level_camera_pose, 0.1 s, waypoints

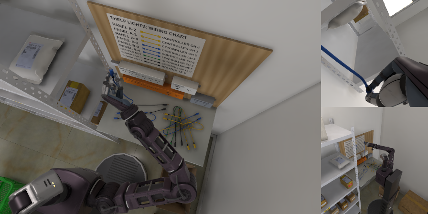R -155 495 279, -1 -37 93, -97 -21 -9, 1, tips 10 30 104, 13 49 106, 6 37 55, -8 35 49, -18 34 44. Base. Camera 1977, 1 94 33, 100 -1 0
R461624320499463593403479491001t500500500i500500500m500500500r500500500l500500500 B500500500

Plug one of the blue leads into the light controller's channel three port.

R461624320499464593402480492000t501509497i501491497
